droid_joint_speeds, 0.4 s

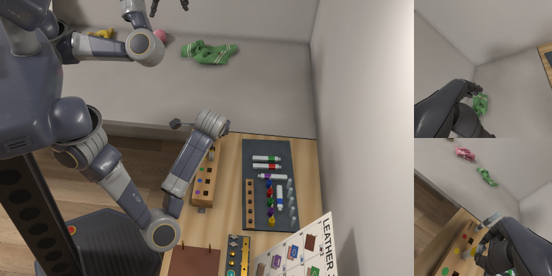R joints 46 43 -57 106 60 -88 -25, 462 -123 121, 5 2 -100, 51 86 4, 5, tips 16 33 124, 15 61 125, 7 45 63, -10 42 56, -22 42 51. L joints -32 100 49 98 -70 -112 -56, 478 263 381, 0 0 -100, -100 0 0, 96, tips 15 12 123, 21 -106 124, 4 -106 125, -13 -107 122, -28 -104 102. Torso joints 510. Base. Camera 97 -908 1041, 28 63 -72, 91 -40 0

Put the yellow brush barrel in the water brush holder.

[0.03, -0.07, -0.04, -0.02, -0.05, 0.04, -0.06, 1.00, 0.000, 0.000, 0.000, 0.000, 0.000, 0.000, 0.000, 0.000, 0.000, 0.000, 0.000, 0.000, 0.000, 0.000, 0.000, 0.00, 0.00, 0.00, 0.00, 0.00, 0.00, 0.00, 0.00, 0.000, 0.000, 0.000, 0.000, 0.000, 0.000, 0.000, 0.000, 0.000, 0.000, 0.000, 0.000, 0.000, 0.000, 0.000, 0.000, 0.000, 0.000, 0.000]
